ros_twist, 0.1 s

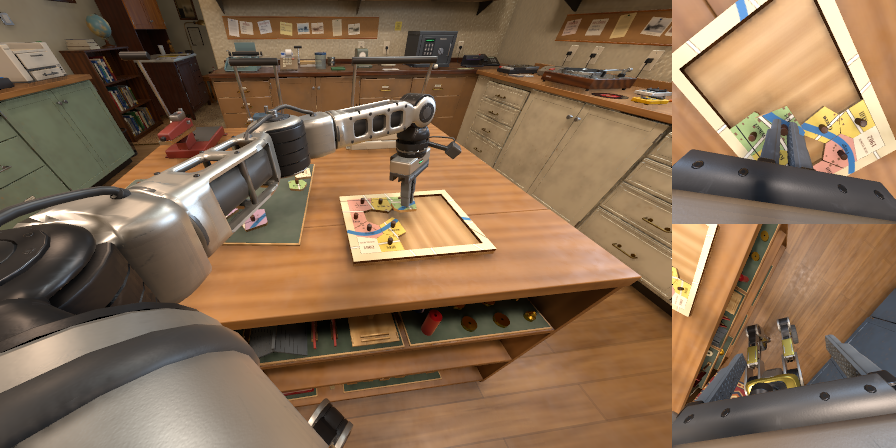R 306 -153 331, 0 0 -100, 0 -100 0, 110. L 593 203 65, -1 -14 -99, -100 2 0, 10. Base. Head 38 41. Camera 106 52 397, 59 47 -66, 62 -78 0

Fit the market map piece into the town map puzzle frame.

right_twist: {linear: {x: 0.000, y: 0.000, z: 0.000}, angular: {x: 0.00, y: 0.00, z: 0.00}}
right_gripper: {position: 0.110}
left_twist: {linear: {x: -0.002, y: 0.006, z: -0.005}, angular: {x: 0.00, y: 0.00, z: 0.00}}
left_gripper: {position: 0.000}
cmd_vel: {linear: {x: 0.000, y: 0.000}, angular: {z: 0.00}}
head: {pan: 0.00, tilt: 0.00}
